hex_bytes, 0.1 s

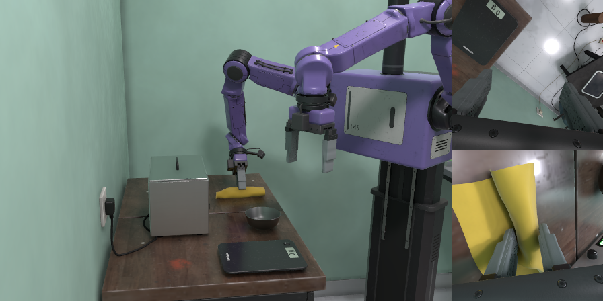R 58 595 1682, 7 77 -63, 8 -64 -77, 32. L 187 301 1034, 0 100 0, 64 0 -77, 94. Base. Camera 622, 0 26 97, 100 0 0

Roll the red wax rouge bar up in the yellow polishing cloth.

7FE7E47EB8AB7FD7FFA61800800800800800800000800800800
